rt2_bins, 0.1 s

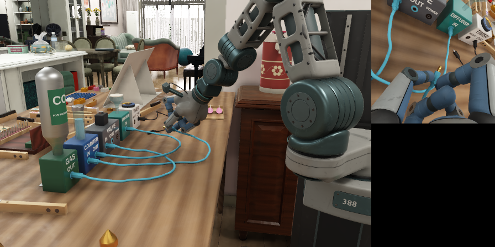R -38 -512 69, -23 -64 -73, -95 33 1, 8, tips 0 -10 157, 21 0 125, 0 17 161, 24 0 98. Base. Camera 850 -118 380, -89 -35 -29, -37 93 0

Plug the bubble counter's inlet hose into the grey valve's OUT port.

0 137 119 126 129 128 139 255 128 128 128 128 128 128 128 128 128 128 128 128 128 128 128
